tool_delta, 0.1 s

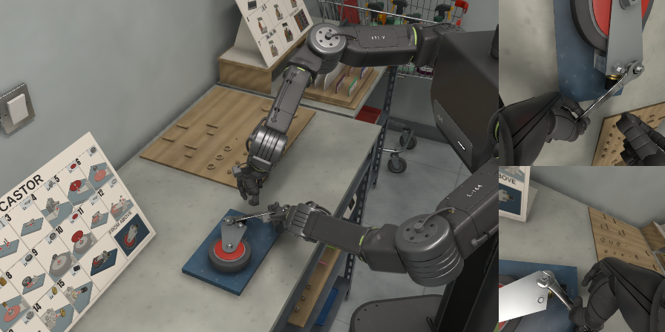R -1 850 961, 7 96 -26, -44 26 86, 10, tips 14 23 91, 14 56 91, 6 36 62, -8 34 56, -18 33 50. L 59 872 976, -29 0 96, 0 -100 0, 0, tips 13 -45 100, 20 -47 104, 3 -41 103, -8 -36 47, -18 -35 43. Base. Camera 938, 0 61 79, 100 0 0

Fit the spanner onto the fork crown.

R500499500500500500501t500499499i500500500m500500500r500499499l500500500 L499499495500496500500t504484490i498510495m502508495r500500500l500500500 B500500500
